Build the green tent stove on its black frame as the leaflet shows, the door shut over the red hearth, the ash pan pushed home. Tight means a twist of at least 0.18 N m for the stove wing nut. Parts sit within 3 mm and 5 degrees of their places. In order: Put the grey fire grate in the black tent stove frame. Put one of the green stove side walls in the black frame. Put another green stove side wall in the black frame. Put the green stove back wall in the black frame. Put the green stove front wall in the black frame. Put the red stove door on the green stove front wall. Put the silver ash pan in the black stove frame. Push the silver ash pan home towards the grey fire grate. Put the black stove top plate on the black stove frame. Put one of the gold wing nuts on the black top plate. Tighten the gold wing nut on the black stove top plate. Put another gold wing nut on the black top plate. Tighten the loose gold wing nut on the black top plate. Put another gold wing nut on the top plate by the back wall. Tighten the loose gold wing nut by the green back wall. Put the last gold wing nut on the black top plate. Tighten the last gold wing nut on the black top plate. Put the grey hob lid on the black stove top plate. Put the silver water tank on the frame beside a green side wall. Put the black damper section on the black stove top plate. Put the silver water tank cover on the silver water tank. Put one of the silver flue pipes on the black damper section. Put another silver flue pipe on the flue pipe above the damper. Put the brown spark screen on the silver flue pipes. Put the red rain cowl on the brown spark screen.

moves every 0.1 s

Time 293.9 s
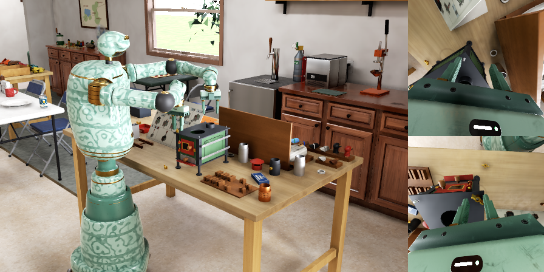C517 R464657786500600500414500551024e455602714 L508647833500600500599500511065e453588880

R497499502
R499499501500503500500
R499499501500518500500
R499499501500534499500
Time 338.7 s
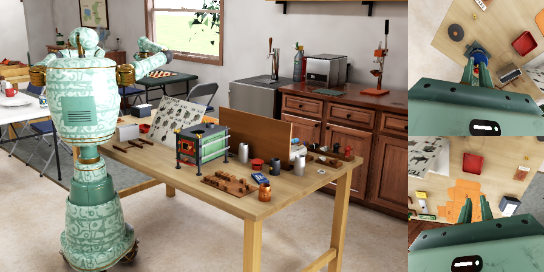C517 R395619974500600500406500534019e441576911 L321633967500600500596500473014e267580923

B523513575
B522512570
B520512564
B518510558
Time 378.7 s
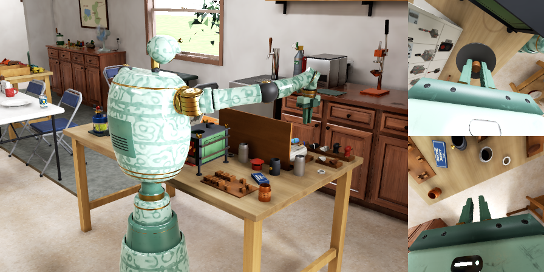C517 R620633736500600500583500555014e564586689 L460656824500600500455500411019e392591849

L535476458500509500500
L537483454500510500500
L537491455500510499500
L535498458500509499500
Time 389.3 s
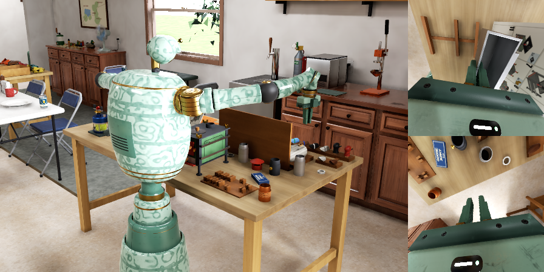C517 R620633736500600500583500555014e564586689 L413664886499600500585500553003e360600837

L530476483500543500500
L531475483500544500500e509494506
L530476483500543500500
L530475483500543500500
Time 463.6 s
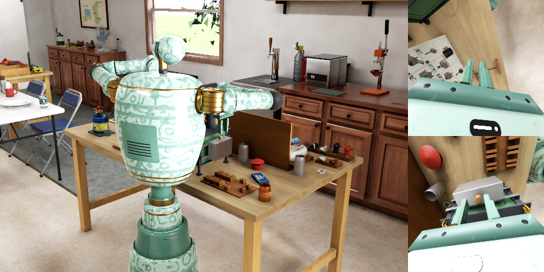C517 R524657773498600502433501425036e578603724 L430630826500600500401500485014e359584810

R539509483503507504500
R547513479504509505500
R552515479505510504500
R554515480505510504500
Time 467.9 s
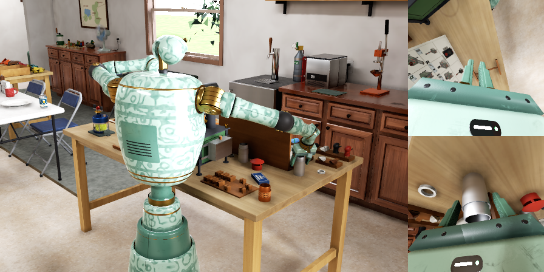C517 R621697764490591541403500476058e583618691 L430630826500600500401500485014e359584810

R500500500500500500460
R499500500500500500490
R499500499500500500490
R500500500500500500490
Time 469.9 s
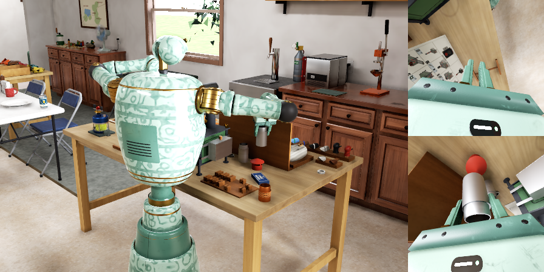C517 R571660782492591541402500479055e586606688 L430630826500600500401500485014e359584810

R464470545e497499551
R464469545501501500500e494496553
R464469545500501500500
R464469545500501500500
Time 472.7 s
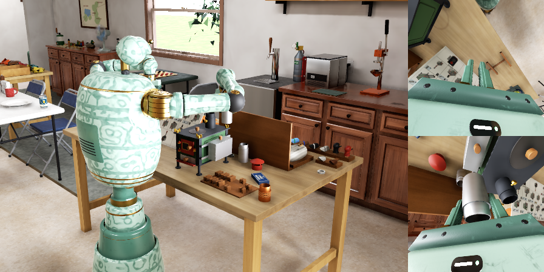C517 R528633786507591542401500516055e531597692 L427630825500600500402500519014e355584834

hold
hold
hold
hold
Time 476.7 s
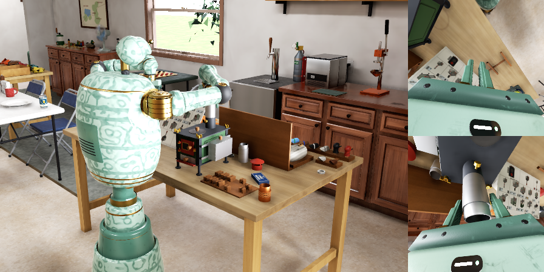C517 R507632810508591542402500518066e518593717 L427630824500600500402500519019e355584834

L500499500500500500540
L500499499500500500526
hold
hold
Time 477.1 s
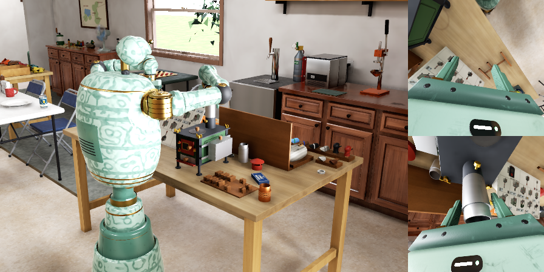C517 R507632810508590542402500518066e518594717 L427630824500600500402500519076e355584834

R500498499
R500492496
R499485493
R498476489
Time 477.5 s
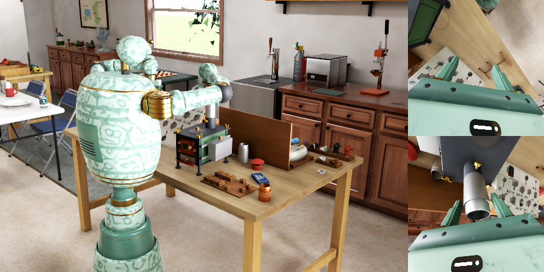C517 R507628809508590542402500518066e519592716 L427630824500600500402500519076e355584834

R497470487
R497465487
R498463489
R498454494
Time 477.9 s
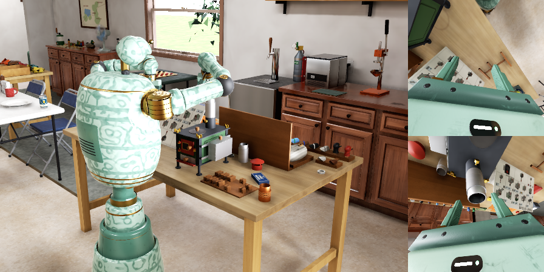C517 R506613804508590542402500518066e520583712 L427630824500600500402500519076e355584834

R499447498
R499445500
R499451500
R499463500
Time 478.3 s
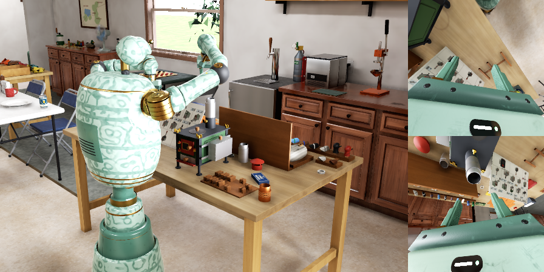C517 R506591804508591542402500518066e515571714 L427630824500600500402500519076e355584834

R500477499
R500489499
R500495500
hold
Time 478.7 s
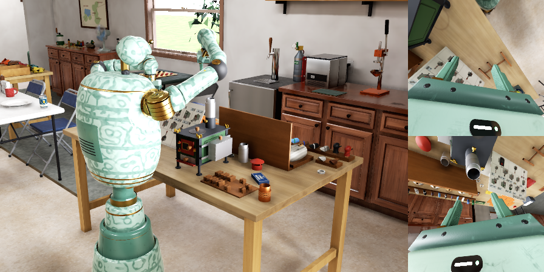C517 R506587804508591542402500518066e513567715 L427630824500600500402500519076e355584834

hold
B500499499
B501493494
B503481485
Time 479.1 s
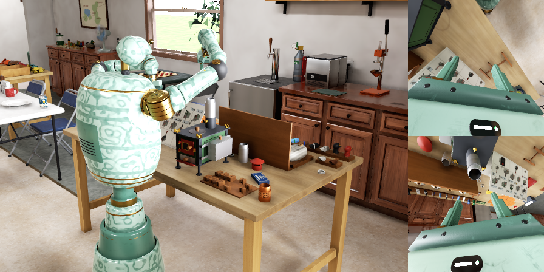C517 R507587802509591541402501519066e514567714 L429630824501600499402501521076e357584834

R503500497500500501500 B505468474
B506456463
R504500496 B507446455
B507440450
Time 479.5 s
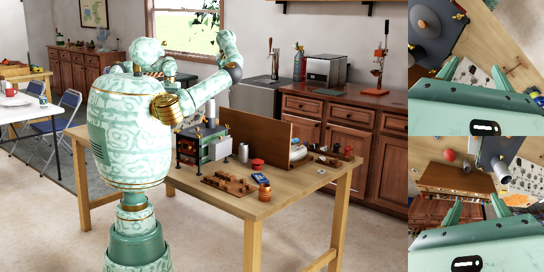C517 R534587776513591540405500530066e528567691 L459630807500600499405500532076e384584826

B507438448
B507438448
L498499500 B507441451
B507448457
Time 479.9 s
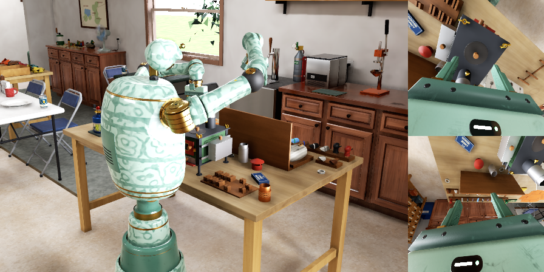C517 R563587738518591538410499544066e544567655 L493630780500600500411500545076e422584811

B506457465
B504468473
B502482485
hold
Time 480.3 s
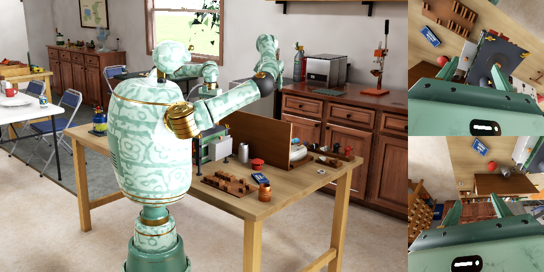C517 R574587720521591537413499550066e550567635 L507630766500600500414500551076e442584800

hold
hold
hold
hold
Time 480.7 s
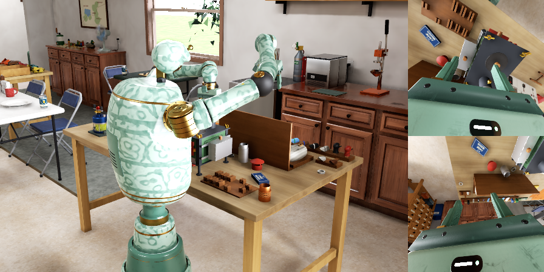C517 R573587721521591537413500550066e550567635 L506630767500600500414500551076e441584800

hold
hold
hold
hold
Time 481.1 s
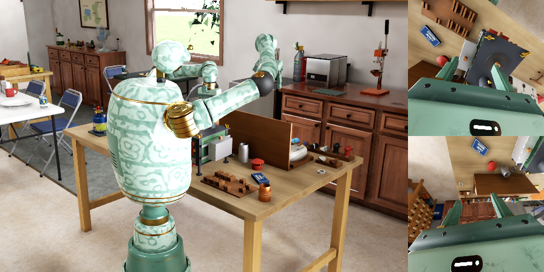C517 R573587721521591537413500550066e550567635 L506630767500600500414500551076e441584800

hold
L506504502501499499500
L513510507502498499500
L524518512504497498500
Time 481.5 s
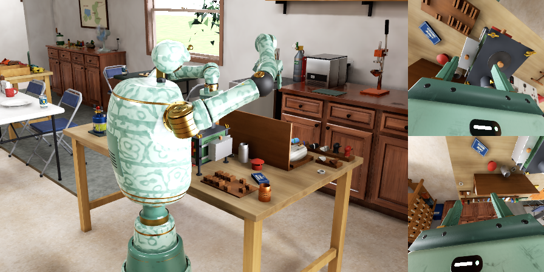C517 R573587721521591537413500550066e550567635 L510633769501600502413500549076e443585800

L533524516506497497500
L541530520508496496500
L545533523509495495500
L547534524509494495500
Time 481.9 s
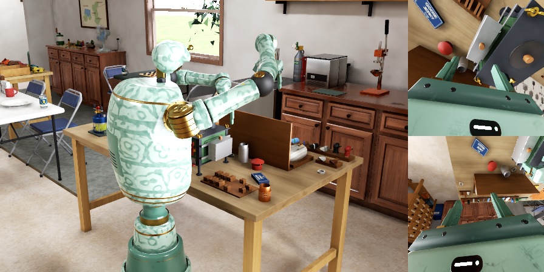C517 R573587721521591537413500550066e550567635 L528646777506599513410500543076e455588797

L547535525510494495500
L545536526510495495500
L542538528510495495500
L535541532510494495500
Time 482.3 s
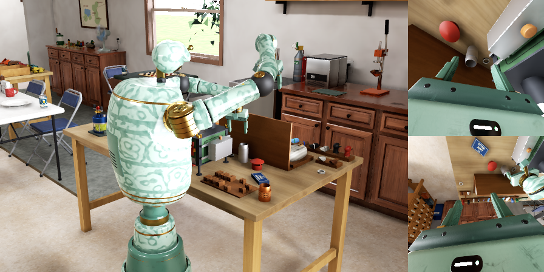C517 R573587721521591537413500550066e550567635 L546662788509596526407499536076e469596791

L526543535510494496500
L515542536509495496500
L506537533508496496500
L501527525507497497500
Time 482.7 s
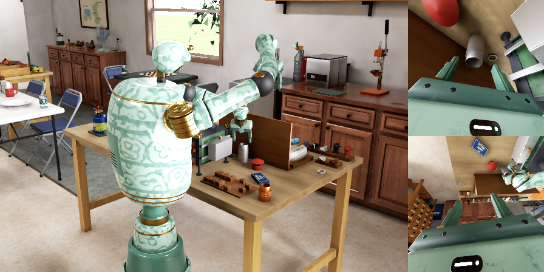C517 R573587721521591537413500550066e550567635 L552679802511592538404500528076e476606786

L500517517
L500508508502499499500
hold
hold
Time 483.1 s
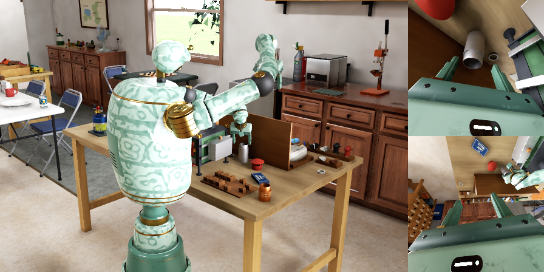C517 R573587721521591537413500550066e550567635 L552682805511591541404500527076e477609785

L499499500
hold
hold
hold
L502504499
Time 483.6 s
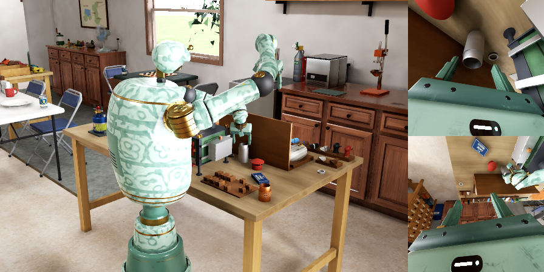C517 R573587721521591537413500550066e550567635 L552682806511591541404500527076e477609785

L504510499
L505517502
L505521506
L504522508
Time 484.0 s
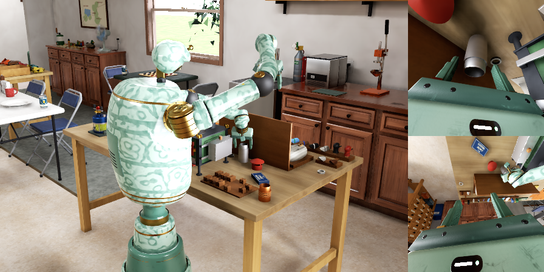C517 R573587721521591537413500550066e550567635 L554690807511591540404500527076e480614782

L502519508500501499500
L501515507
L501510504
L501505502
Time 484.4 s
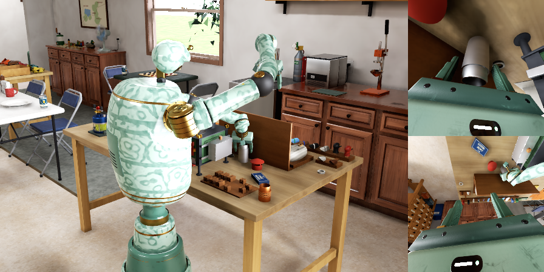C517 R573587721521591537413500550066e550567635 L555696809512591540404500528076e482618778

hold
hold
hold
L499499500501500500460
L500499500500500500460
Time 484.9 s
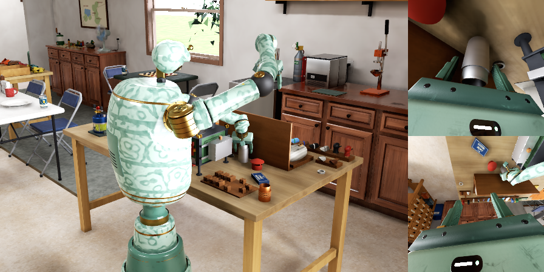C517 R573587721521591537413500550066e550567635 L555697810512591541404500528076e482619778

L500499500500500500460
hold
L499499500500500500460
L499499500500500500490
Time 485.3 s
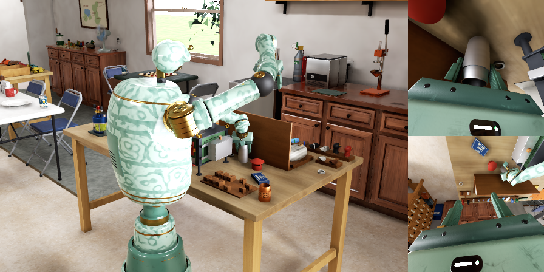C517 R573587721521591537413500550066e550567635 L555696810512591540404500528055e482619778

L499499500500500500490
L500499499500500500490
L500495500
L500488500
L499477500
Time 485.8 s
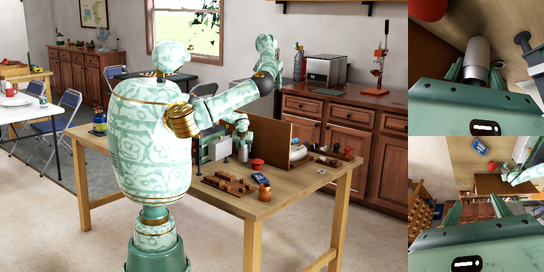C517 R573587721521591537413500550066e550567635 L555694810512591540404500528056e481617779

L499467499
L497457499500499500500
L496449500
L495442500500498500500
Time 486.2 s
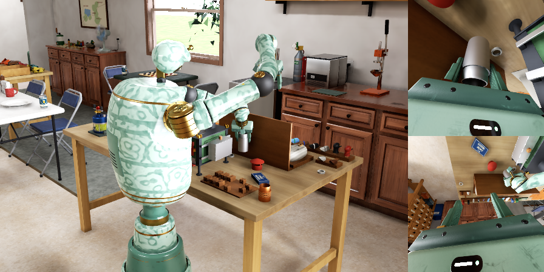C517 R573587721521591537413500550066e550567635 L554677810512590541404501527056e478607785

L494439500e490469511
L495436500500498501500
L495436500
L495436500500498500500
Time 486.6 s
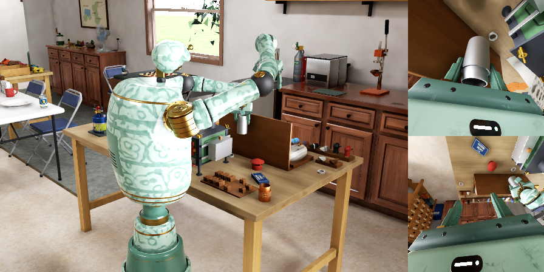C517 R573587721521591537413500550066e550567635 L552651810511590541403500525056e474593789

L495437500500498500500
L494436501500498500500
L493436501500498500500
L490437501
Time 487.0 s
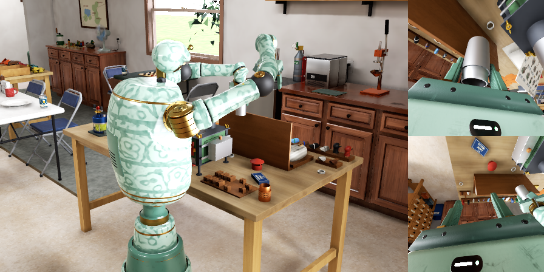C517 R573587721521591537413500550066e550567635 L550625810510591541403500523056e471579788

L486438501500499500500
L476445502500498501500
L463454503
L451470504500498500500
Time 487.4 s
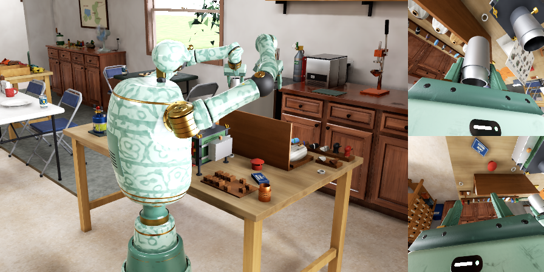C517 R573587721521591537413500550066e550567635 L540602811509591541402500521056e463566788

L442484505e448498518
L441497505
L446505505499498501500
L457509503
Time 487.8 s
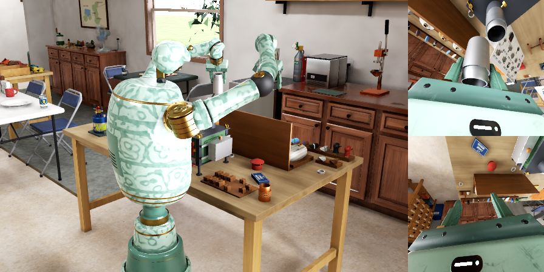C517 R573587721521591537413500550066e550567635 L517599814509590542402501519056e441568795

L470509502500499501500
L483506500
L493502500
hold
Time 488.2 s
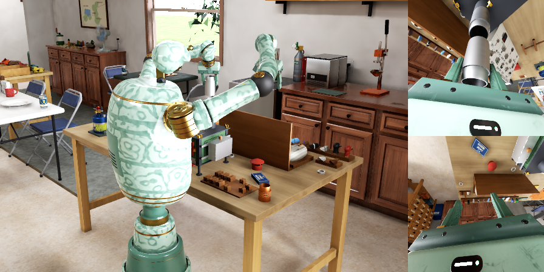C517 R573587721521591537413500550066e550567635 L508602815508591542402500518056e433570797

hold
hold
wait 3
L500501494
L501502489
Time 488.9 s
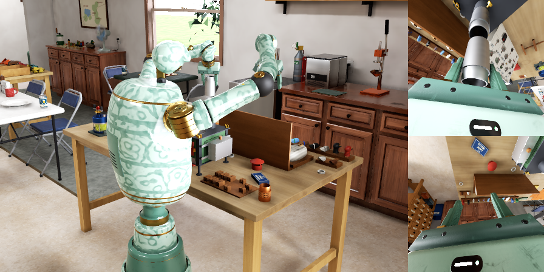C517 R573587721521591537413500550066e550567635 L508602814508591542402500518056e433570797

L501503487
L501503487
L500505491
L500507497
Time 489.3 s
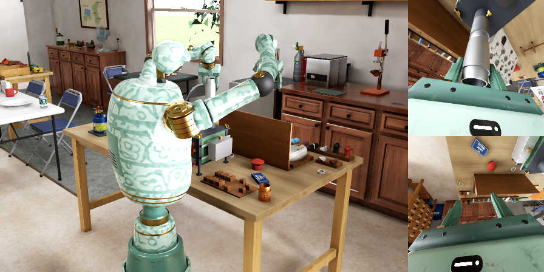C517 R573587721521591537413500550066e550567635 L509604809508590542402500518056e434571797

L499510499
L499511499
L500512499
L500511500500500499500
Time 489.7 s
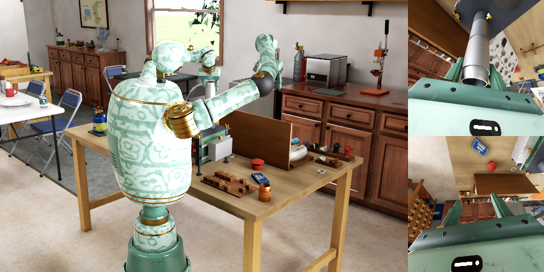C517 R573587721521591537413500550066e550567635 L509609809508590542402500518056e434573798

L499507500
hold
hold
hold
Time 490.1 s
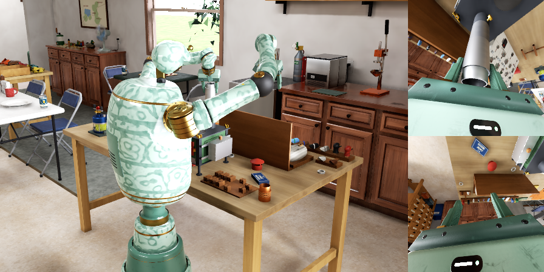C517 R573587721521591537413500550066e550567635 L509610809508590542402501518056e433574798

hold
hold
L500501500500500500521
hold
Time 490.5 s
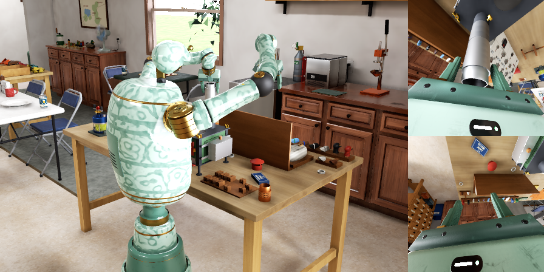C517 R573587721521591537413500550066e550567635 L509611809508590542402500518077e433574798

hold
hold
L499498499
L499491496
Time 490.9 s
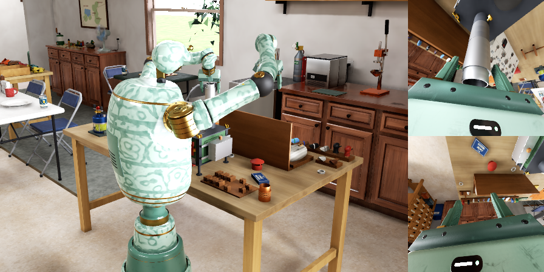C517 R573587721521591537413500550066e550567635 L509610809508590542402500518077e433574798

L498483492
L498475488
L497471485
L498476483500502500500
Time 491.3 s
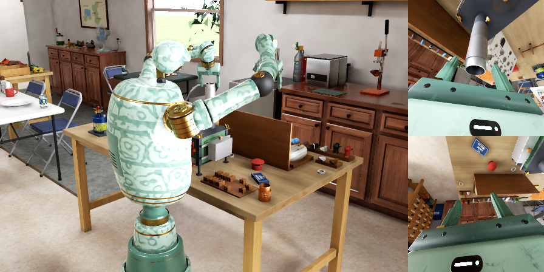C517 R573587721521591537413500550066e550567635 L508600804509590542402501519077e434569797

L500487481500504500500
L503505474500508500500
L506520465500513500500
L509532456500517500500
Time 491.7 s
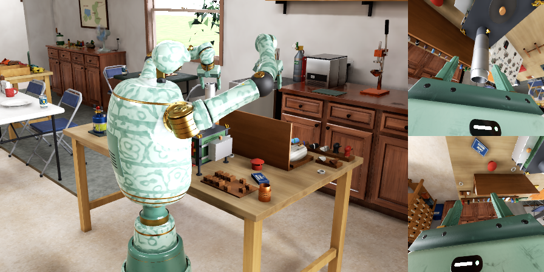C517 R573587721521591537413500550066e550567635 L509604791514590541405500533077e435569796

L511536450499519500500
L513539448499520500500
L515540447499521500500
L518540447499521500500
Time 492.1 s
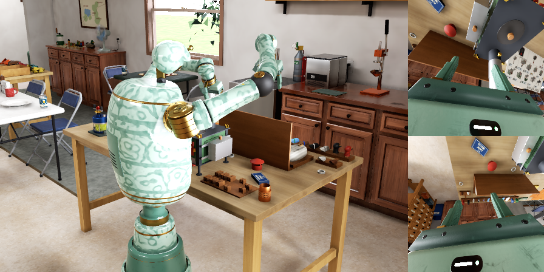C517 R573587721521591537413500550066e550567635 L515620770525590535419500558077e443573797

L520540449499521500500
L522541450499521500500
L524541451499521500500
Re500499500 L527540452499521500500e544523487
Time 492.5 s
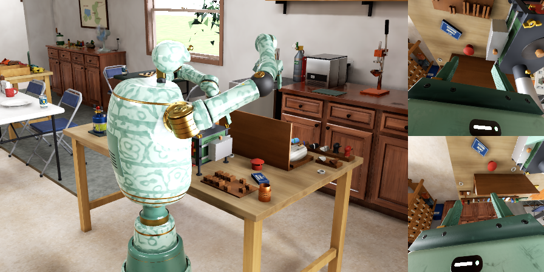C517 R573587721521591537413500550066e550567635 L525637749534590526440499580077e460578794

L529540453499521500500
L529540454499521499500
L530540455500521499500
L531540454500521499500
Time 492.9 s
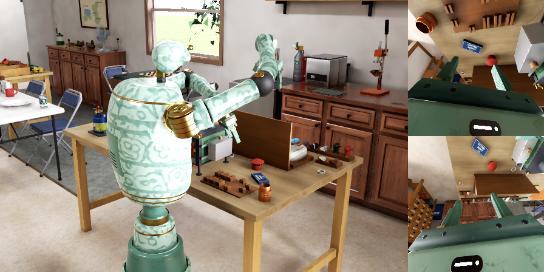C517 R573587721521591537413500550066e550567635 L537654730539591515466499594077e478589785

L531539455499521500500
L530541455499521500500
L530540455500521499500
L530539455500521499500
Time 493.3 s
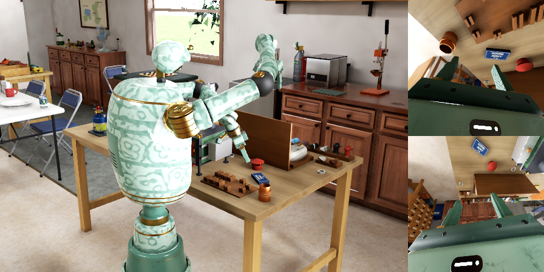C517 R573587721521591537413500550066e550567635 L550671711542591503495499600077e492600773

L530539456499521499500e520533467
L527537459499519499500e516532467
L524533464500517499500e513527468
L519524473500513499500
